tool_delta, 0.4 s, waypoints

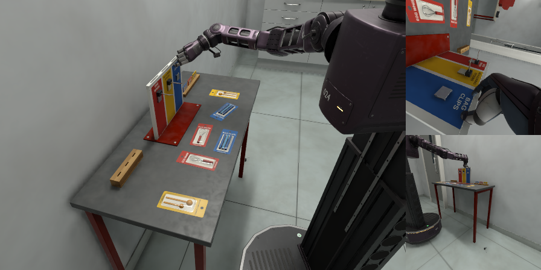R -108 441 1042, -82 51 25, -29 1 -96, 22, tips 14 15 105, 12 64 105, 5 36 63, -8 34 55, -18 33 50. Base. Camera 1459, -1 62 78, 100 1 0

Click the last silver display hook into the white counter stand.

R527506457502503503488t499514497i501487498m500500498r500500499l500500499 B500500500
